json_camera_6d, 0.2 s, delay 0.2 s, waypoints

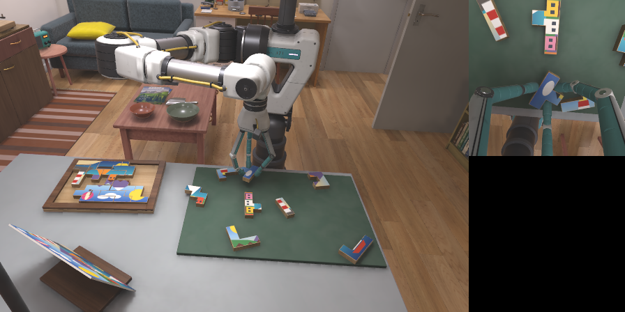R 43 42 925, -4 82 57, -89 -29 36, 27, tips 0 -22 200, 17 10 200, -16 10 199. Base. Camera 615, 4 -82 -58
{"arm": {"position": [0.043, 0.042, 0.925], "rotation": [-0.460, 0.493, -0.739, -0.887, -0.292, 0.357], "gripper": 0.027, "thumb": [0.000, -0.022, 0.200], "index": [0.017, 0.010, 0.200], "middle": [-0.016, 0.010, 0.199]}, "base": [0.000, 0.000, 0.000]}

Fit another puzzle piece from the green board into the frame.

{"arm": {"position": [-0.045, 0.031, 0.892], "rotation": [-0.624, 0.428, -0.653, -0.780, -0.383, 0.495], "gripper": 0.013, "thumb": [0.000, -0.019, 0.199], "index": [0.013, 0.007, 0.199], "middle": [-0.013, 0.008, 0.198]}, "base": [0.000, 0.000, 0.000]}
